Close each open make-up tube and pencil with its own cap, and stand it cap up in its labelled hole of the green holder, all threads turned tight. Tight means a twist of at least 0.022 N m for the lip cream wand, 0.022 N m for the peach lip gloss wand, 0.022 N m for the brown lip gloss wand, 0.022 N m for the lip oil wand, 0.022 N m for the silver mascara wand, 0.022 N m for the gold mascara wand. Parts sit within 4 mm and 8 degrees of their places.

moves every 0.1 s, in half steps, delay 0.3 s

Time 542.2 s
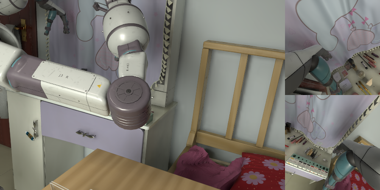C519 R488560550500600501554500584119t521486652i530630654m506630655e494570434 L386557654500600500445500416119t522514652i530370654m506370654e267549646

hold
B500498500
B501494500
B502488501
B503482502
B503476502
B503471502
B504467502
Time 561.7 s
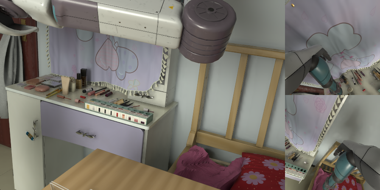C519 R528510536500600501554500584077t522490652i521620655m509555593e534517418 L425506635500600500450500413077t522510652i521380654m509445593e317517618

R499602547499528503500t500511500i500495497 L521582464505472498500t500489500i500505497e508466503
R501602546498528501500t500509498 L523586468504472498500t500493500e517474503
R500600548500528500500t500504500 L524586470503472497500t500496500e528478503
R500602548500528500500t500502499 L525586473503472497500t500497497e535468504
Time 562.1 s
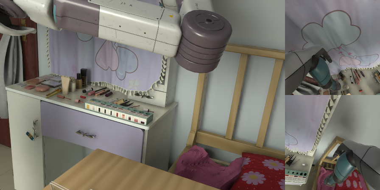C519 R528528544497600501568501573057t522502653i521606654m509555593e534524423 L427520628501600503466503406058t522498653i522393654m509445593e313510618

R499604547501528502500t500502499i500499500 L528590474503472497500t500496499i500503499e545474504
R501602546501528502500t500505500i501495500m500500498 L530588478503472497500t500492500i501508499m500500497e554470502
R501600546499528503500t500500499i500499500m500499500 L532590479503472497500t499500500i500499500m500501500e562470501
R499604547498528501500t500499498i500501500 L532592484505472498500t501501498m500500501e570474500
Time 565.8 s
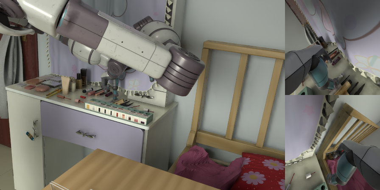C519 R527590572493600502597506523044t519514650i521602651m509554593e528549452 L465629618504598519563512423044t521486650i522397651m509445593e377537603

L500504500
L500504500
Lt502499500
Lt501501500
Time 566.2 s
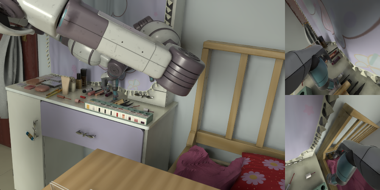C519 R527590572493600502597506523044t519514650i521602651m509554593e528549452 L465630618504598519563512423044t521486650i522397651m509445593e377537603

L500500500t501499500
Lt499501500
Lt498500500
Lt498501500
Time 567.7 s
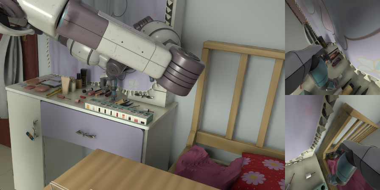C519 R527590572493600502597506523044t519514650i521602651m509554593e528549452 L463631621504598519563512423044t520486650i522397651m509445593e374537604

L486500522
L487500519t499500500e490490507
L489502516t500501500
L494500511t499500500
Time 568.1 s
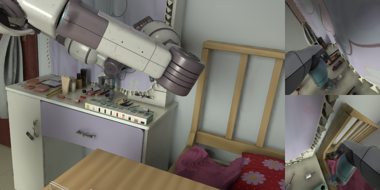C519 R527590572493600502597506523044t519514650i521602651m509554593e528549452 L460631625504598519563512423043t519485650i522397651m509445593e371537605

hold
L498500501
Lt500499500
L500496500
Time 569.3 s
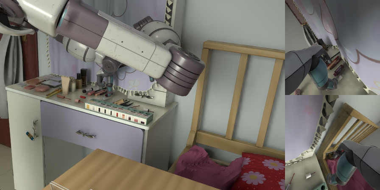C519 R527590572493600502597506523044t519514650i521602651m509554593e528549452 L457629629504598519563512423043t519484649i522397651m509445593e368535607

Lt502499497i501504494
L501500497501496497500t503494490i502507489
L500502491500492496500t504491485i503509485
L502502486499488494500t502490487i502509490
L504502481499484494500t501490492i501509495
L505502478499480492500t500490497i501510499
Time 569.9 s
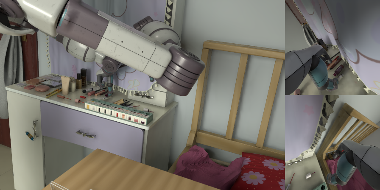C519 R527590572493600502597506523044t519514650i521602651m509554593e528549452 L457629629505598519563512423039t522484647i523402646m509445593e368535607

L505502476498478490500i501506500
L504502479498478490500i501505500e506514493
L504502479500478489500t501499500i501505500e508512494
L504504479499480492500
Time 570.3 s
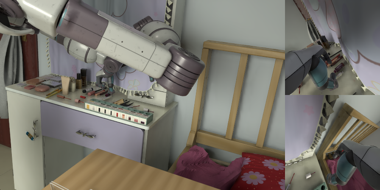C519 R527590572493600502597506523044t519514650i521602651m509554593e528549452 L459629625508598519571508430021t524471634i525414636m509445593e369538606

L504504479499482492500t500498500
L506502484499486492500t500497500
L503506488498490496500t500496500
L502508495499494498500t500499499i500502499m500500499
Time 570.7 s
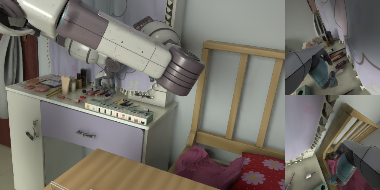C519 R527590572493600502597506523044t519514650i521602651m509554593e528550452 L459630621511597520582502442013t524467633i526421636m509445593e370541604

L501508497i499500500
L500508500t500499500i500499500
L500508500i500499500
Lm500500501
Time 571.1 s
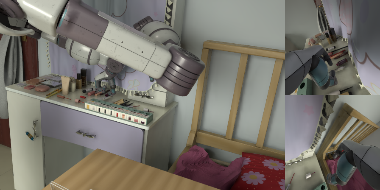C519 R527590572493600502597506523044t519514650i521602651m509554593e528550452 L460631618513597520586499449010t524464633i526422635m509445593e371544603

hold
L500500500
hold
hold
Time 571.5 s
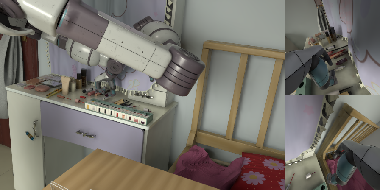C519 R527590572493600502597506523044t519514650i521602651m509554593e528550452 L460632618513597520586499449009t524463633i526421635m509445592e371544603

L500502500
L499504498498498501500
L499508498
L500510500
L498510501
L500510500
L500510500
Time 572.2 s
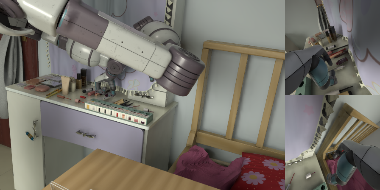C519 R527590572493600502597506523044t519514650i521602651m509554593e528550452 L460633618513597519586498450009t524463633i526421635m509445593e371545602

L500510500
L501508502
L500510500
L500510500
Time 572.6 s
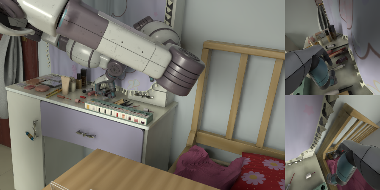C519 R527590572493600502597506523044t519514650i521602651m509554593e528550452 L460635618513597519586498450009t524463633i526421635m509445593e372546602

hold
L500504500
L500504500
L500506500
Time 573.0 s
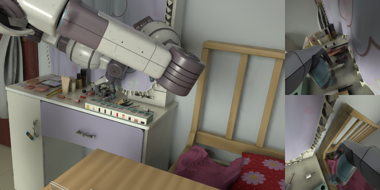C519 R527590572493600502597506523044t519514650i521602651m509554593e528550452 L460637618513597519586498450009t524463633i526421635m509445593e372547601

hold
hold
hold
Lt500499500i500502500
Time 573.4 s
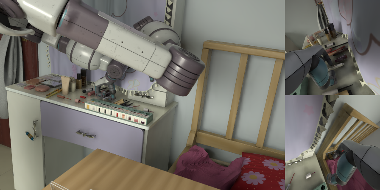C519 R527590572493600502597506523044t519514650i521602651m509554593e528550452 L460638618513597519586498450009t524463633i526421635m509445593e372548601

Lt500495500i501505500
hold
Li501505500
Lt500497500i500505500
Li500505500
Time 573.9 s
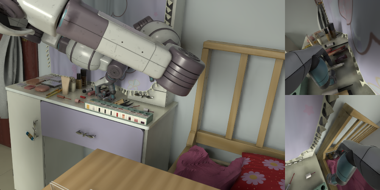C519 R527590572493600502597506523044t519514650i521602651m509554593e528550452 L460638618513597519586498450005t524460633i527424635m509445593e372548601

Lt500497500i500505500
Lt500499499i500501499m500500499
L500502500t501496497i501503497m500500496
Lt501493496i502506496
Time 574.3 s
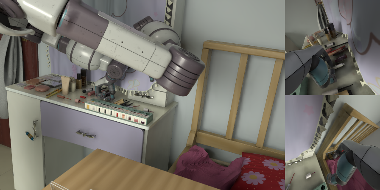C519 R527590572493600502597506523044t519514650i521602651m509554593e528550452 L460638618513597519586498450000t524457634i527429636m509445593e372548601

Lm500500496
L500502500i501506498m500500496
Lm500500496
Li500506497m500500496
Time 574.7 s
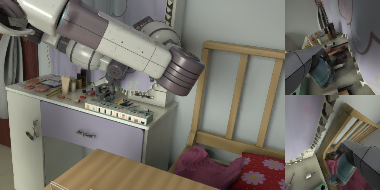C519 R527590572493600502597506523044t519514650i521602651m509554593e528550452 L460638618513597519586498450000t525456633i528430635m509445590e372548601

L500504500m500500496
hold
Lt501493497i501507497m500500496
hold
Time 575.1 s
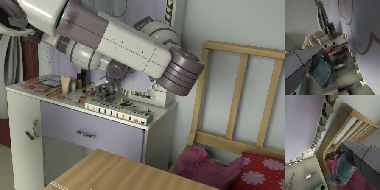C519 R527590572493600502597506523044t519514650i521602651m509554593e528549452 L460638618513597519586498450000t524456633i527430635m509445585e372548601

hold
L498492501t501491496i502509496m500499498
R498500501 L496478500500502500500
R487504495500506500500e503490503 L486446502496510502500t501489496i502510495
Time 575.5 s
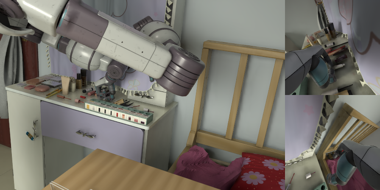C519 R527590572493600502597506523044t519514650i521602651m509554593e528550452 L460638618513597520586498450000t524456633i527430635m509445581e372548601

R469510490500514500500e506480508 L471416500493518503500
R442522482500526500500e507474521 L459394501489526505500i501511494
R416532478498538501500e506476539 L447394499485532505500
R402542480497548503500e501482561 L443400504483536505500
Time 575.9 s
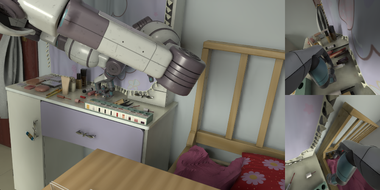C519 R527590572493600502597506522044t519514650i521602651m509554593e528549452 L459634618513597518585499447000t524456633i528431635m509444579e370546603

R398542486497554503500e494486579 L443406505483538505500
R401540498495554504500e487488593 L446414506482540504500
R403540508495554504500e483480606 L447424508481540502500
R410538520495554504500e480466614 L448432512480538500500
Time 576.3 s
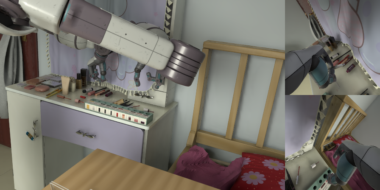C519 R509597568493600504599507493044t519514650i521602651m509554593e529545459 L448611618513599506570495429000t524456633i527430636m509444579e354532612

R414536529495556502500e475464616 L449440514482538499500
R422532541493556505500e463476615 L450448516481538497500
R424534551493554505500e457486611 L450458516481538497500
R433530565496546506500e455474610 L452466521482538495500
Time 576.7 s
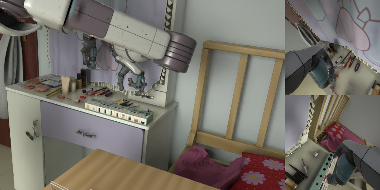C519 R491606569492600505590509457044t519514650i521602651m509554593e526541478 L437596619511599490549486414000t524456633i527430636m509444579e336520617

R437528576497534503500e450458610 L455474522482538493500
R445524588501510502500e448438609 L456480524481536491500
R448526595503488501500e443426608 L459488525481536491500
R458528602504472500500e439440599 L457502526482536488500
